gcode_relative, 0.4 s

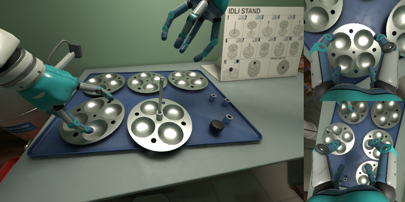R 433 -112 188, -9 51 -86, 83 -44 -35, 84, tips 0 -49 124, 49 0 123, 0 49 123, -49 0 123. L 370 142 63, 34 -23 -91, 14 -95 29, 114, tips 0 64 123, 63 0 123, 0 -64 123, -66 0 123. Base. Head -6 42. Camera 160 -9 257, 74 -8 -67, -10 -99 0

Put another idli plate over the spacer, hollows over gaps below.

T1 G91 G1 X-7.5 Y73.6 Z-45.6 A-3.8 B-0.7 C8.7 S84.6
T2 G91 G1 X-9.3 Y14.6 Z6.9 A-2.7 B-3.3 C-7.1 S114.2
T2 M100 (ring) 0.9 0.0 0.0
